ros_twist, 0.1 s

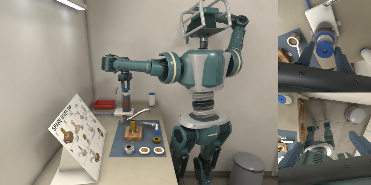R 320 -146 533, 0 0 -100, 0 -100 0, 110. L 400 373 203, -1 0 -100, 59 -80 -1, 47. Base. Camera -826 674 570, 91 -30 -30, -32 -95 -2

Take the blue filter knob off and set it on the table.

right_twist: {linear: {x: 0.000, y: 0.000, z: 0.000}, angular: {x: 0.00, y: 0.00, z: 0.00}}
right_gripper: {position: 0.110}
left_twist: {linear: {x: -0.001, y: 0.000, z: 0.000}, angular: {x: -0.05, y: -0.10, z: -2.00}}
left_gripper: {position: 0.047}
cmd_vel: {linear: {x: 0.000, y: 0.000}, angular: {z: 0.00}}
